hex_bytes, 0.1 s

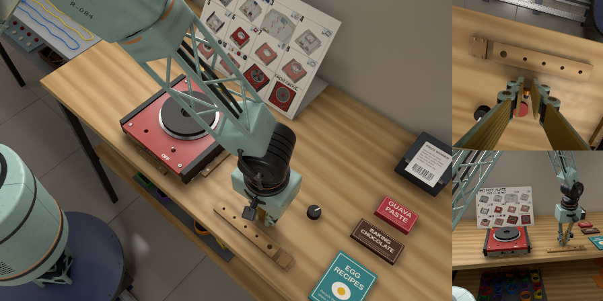R 95 923 413, 7 99 10, -80 0 60, 15. Base. Camera 947, 0 84 55, 100 0 0

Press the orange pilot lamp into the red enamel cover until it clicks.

800800800800800800F2E800800800
